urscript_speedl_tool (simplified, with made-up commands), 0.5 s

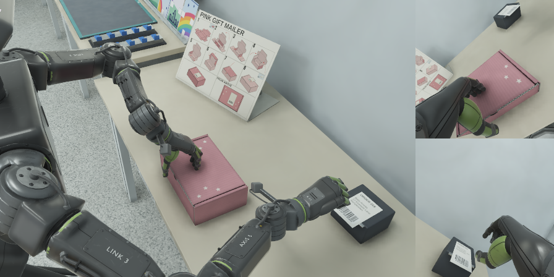R 313 754 632, 65 68 35, 59 -73 33, 19, tips 15 23 125, 15 70 126, 6 44 74, -10 40 66, -21 39 60. L -83 829 803, -10 99 -5, -89 -11 -43, 81, tips 15 1 124, 21 -95 125, 4 -96 125, -13 -95 122, -27 -95 107. Base. Camera 1733, 0 66 75, 100 1 0

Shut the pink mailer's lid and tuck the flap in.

right: speedl(in_tool([0.000, 0.000, 0.000, 0.00, 0.00, 0.00]), a=5)
right: rq_move(206)
right: set_thumb([0.000, 0.000, 0.000])
right: set_index([0.000, 0.000, 0.000])
right: set_middle([0.000, 0.000, 0.000])
right: set_ring([0.000, 0.000, 0.000])
right: set_little([0.000, 0.000, 0.000])
left: speedl(in_tool([0.001, 0.000, 0.011, 0.00, 0.00, 0.00]), a=5)
left: rq_move(45)
left: set_thumb([0.000, 0.000, 0.000])
left: set_index([0.000, 0.000, 0.000])
left: set_middle([0.000, 0.001, 0.000])
left: set_ring([0.000, 0.000, 0.000])
left: set_little([0.000, 0.000, 0.000])
set_base([0.000, 0.000, 0.000])
